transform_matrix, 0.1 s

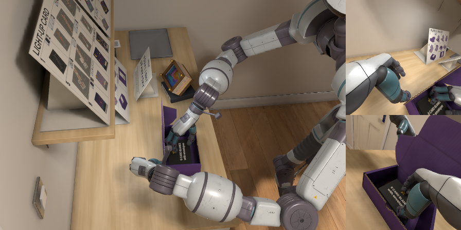R 648 15 853, 4 8 -100, 91 41 7, 53, tips 21 21 153, 30 94 154, 6 94 154. L 784 170 938, -31 -64 -70, -95 28 15, 52, tips 22 -22 154, 30 -94 154, 6 -94 155. Base. Camera 775 1030 2063, -6 -70 -71, -100 8 1
right matrix: -0.415 0.909 0.040 0.648 0.908 0.411 0.077 0.015 0.054 0.068 -0.996 0.853; gripper: 0.053; thumb: 0.021 0.021 0.153; index: 0.030 0.094 0.154; middle: 0.006 0.094 0.154
left matrix: -0.100 -0.947 -0.305 0.784 -0.711 0.283 -0.644 0.170 0.696 0.153 -0.701 0.938; gripper: 0.052; thumb: 0.022 -0.022 0.154; index: 0.030 -0.094 0.154; middle: 0.006 -0.094 0.155
base: 0.000 0.000 0.000

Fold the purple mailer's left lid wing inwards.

right matrix: -0.414 0.909 0.041 0.647 0.909 0.410 0.077 0.015 0.053 0.069 -0.996 0.849; gripper: 0.052; thumb: 0.021 0.022 0.153; middle: 0.006 0.095 0.155
left matrix: -0.099 -0.947 -0.304 0.784 -0.710 0.282 -0.645 0.170 0.697 0.152 -0.701 0.938; thumb: 0.021 -0.022 0.153
